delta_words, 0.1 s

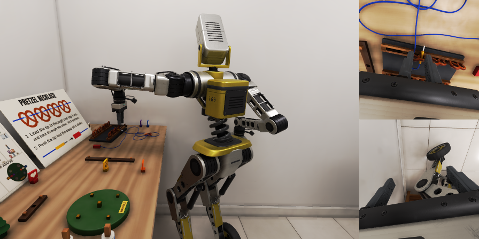R 398 547 1194, 1 100 1, 27 0 -96, 110. L -341 349 1132, 0 100 0, -11 0 -99, 24. Base. Camera 1208, 1 27 96, 100 -4 0

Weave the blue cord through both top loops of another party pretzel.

R right 0 L right 2 down 15 tipaway 0 B500500500
